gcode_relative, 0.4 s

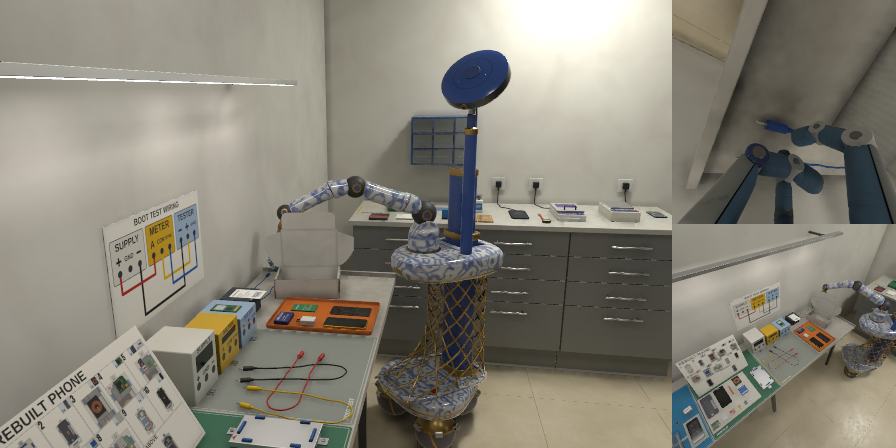R 698 -153 29, 22 26 -94, 61 71 34, 27, tips 0 29 102, 15 9 132, -15 9 132. Base. Camera 1508 1871 771, -46 -86 -24, -88 47 -2

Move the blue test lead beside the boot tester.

G91 G1 X0.1 Y-0.2 Z-9.4 A0.0 B0.5 C0.5 S26.3
M100 (thumb) 0.0 -0.1 -0.9
